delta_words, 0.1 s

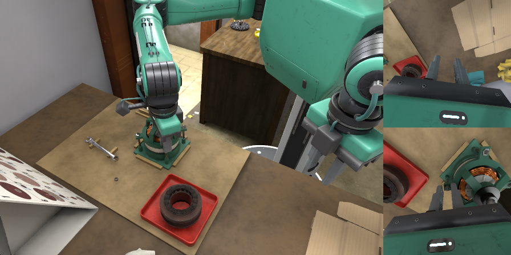R -58 529 482, 0 100 1, -40 -1 92, 17. L 240 385 294, 1 100 0, 46 0 -89, 30. Base. Camera 1446, 1 69 72, 100 -2 0

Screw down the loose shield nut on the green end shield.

R left 1 up 1 ccw 27 close 9 L right 0 B500500500
